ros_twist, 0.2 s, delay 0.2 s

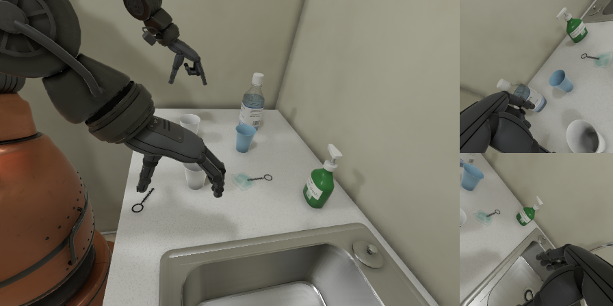R 461 -230 217, 0 0 -100, 100 0 0, 81, tips 13 -10 103, 18 89 104, 3 90 105, -11 90 102. L 503 195 205, 0 0 -100, -100 0 0, 61, tips 13 10 103, 13 -89 104, 5 -37 64, -8 -34 58. Camera 456 -447 443, 25 75 -61, 97 -22 12

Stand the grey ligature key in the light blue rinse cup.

right_twist: {linear: {x: 0.000, y: 0.000, z: 0.000}, angular: {x: 0.00, y: 0.00, z: 0.00}}
right_gripper: {position: 0.081}
right_thumb: {thumb_x: 0.000, thumb_y: 0.000, thumb_z: 0.000}
right_index: {index_x: 0.000, index_y: 0.000, index_z: 0.000}
right_middle: {middle_x: 0.000, middle_y: 0.000, middle_z: 0.000}
right_ring: {ring_x: 0.000, ring_y: 0.000, ring_z: 0.000}
left_twist: {linear: {x: 0.040, y: -0.040, z: -0.023}, angular: {x: 0.00, y: 0.00, z: -0.07}}
left_gripper: {position: 0.041}
left_thumb: {thumb_x: 0.000, thumb_y: -0.044, thumb_z: -0.021}
left_index: {index_x: 0.000, index_y: 0.064, index_z: -0.047}
left_middle: {middle_x: 0.000, middle_y: 0.000, middle_z: 0.000}
left_ring: {ring_x: -0.001, ring_y: 0.000, ring_z: -0.005}
